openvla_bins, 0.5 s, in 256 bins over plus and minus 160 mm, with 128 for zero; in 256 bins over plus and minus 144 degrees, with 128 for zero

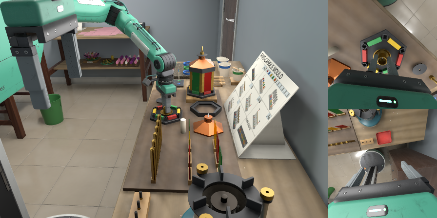R -159 -39 401, 3 89 45, -7 46 -89, 110. L 11 -3 1158, 3 89 45, -37 -41 83, 27. Base. Camera 575, -3 -89 -45

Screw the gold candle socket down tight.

128 128 128 128 128 128 255 128 128 128 130 166 147 0 128 128 128
